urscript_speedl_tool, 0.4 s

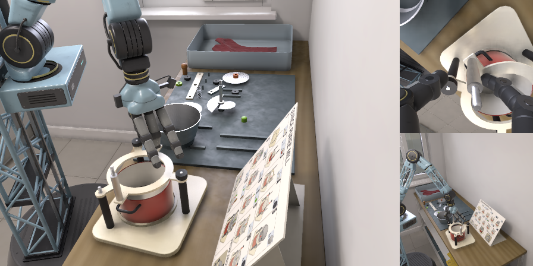R -177 549 800, -1 100 0, 52 1 -85, 49, tips 0 -40 177, 30 125 157, 0 32 178, -30 122 159. Base. Camera 711, -4 56 83, 100 7 0

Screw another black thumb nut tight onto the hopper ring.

speedl(in_tool([0.015, -0.041, 0.000, 0.00, 0.00, 0.00]), a=5)
rq_move(190)
set_thumb([0.000, 0.006, 0.001])
set_index([0.000, 0.000, 0.000])
set_middle([0.000, 0.000, 0.000])
set_ring([0.000, 0.000, 0.000])
set_base([0.000, 0.000, 0.002])
